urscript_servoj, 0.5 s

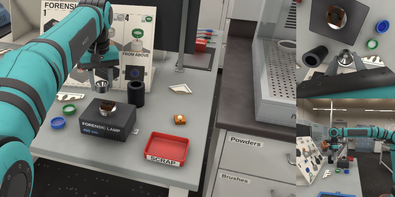R joints -32 10 83 0 87 -24, 659 366 88, 0 -1 -100, -82 57 0, 43. Camera 156 -203 561, 65 50 -57, 62 -79 2
servoj([-0.5514, 0.1756, 1.4460, -0.0051, 1.5213, -0.4182])
rq_move(154)

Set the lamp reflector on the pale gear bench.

servoj([-0.5652, 0.2203, 1.5114, -0.0030, 1.4099, -0.7202])
rq_move(177)
